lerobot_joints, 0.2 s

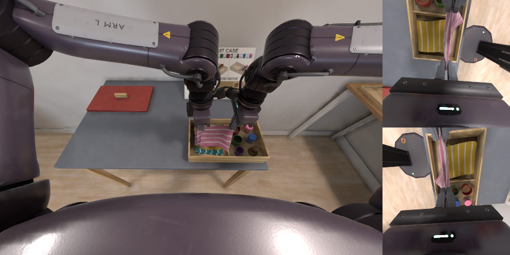R joints 130 45 -118 125 -71 25 77, 397 -157 230, 0 8 -100, 100 0 0, 3. L joints 118 11 -103 106 -70 24 97, 397 -40 229, 0 -8 -100, -100 0 0, 6. Torso joints 725. Base. Head 0 56. Camera 126 -2 624, 56 0 -83, 0 -100 0
{"right_j1.pos": 130.5, "right_j2.pos": 45.3, "right_j3.pos": -118.3, "right_j4.pos": 124.5, "right_j5.pos": -71.2, "right_j6.pos": 24.6, "right_j7.pos": 77.2, "right_grip.pos": 3, "left_j1.pos": 118.5, "left_j2.pos": 11.4, "left_j3.pos": -103.0, "left_j4.pos": 105.8, "left_j5.pos": -70.3, "left_j6.pos": 24.2, "left_j7.pos": 96.6, "left_grip.pos": 5, "t1.pos": 725.0, "forward.pos": 0.0, "left.pos": 0.0, "turn_left.pos": 0.0, "pan.pos": 0.0, "tilt.pos": 56.0}

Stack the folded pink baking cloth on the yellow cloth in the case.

{"right_j1.pos": 127.8, "right_j2.pos": 44.4, "right_j3.pos": -119.0, "right_j4.pos": 124.1, "right_j5.pos": -69.7, "right_j6.pos": 21.8, "right_j7.pos": 77.6, "right_grip.pos": 3, "left_j1.pos": 116.6, "left_j2.pos": 11.5, "left_j3.pos": -104.4, "left_j4.pos": 106.1, "left_j5.pos": -69.2, "left_j6.pos": 21.8, "left_j7.pos": 96.4, "left_grip.pos": 4, "t1.pos": 725.0, "forward.pos": 0.0, "left.pos": 0.0, "turn_left.pos": 0.0, "pan.pos": 0.0, "tilt.pos": 56.0}
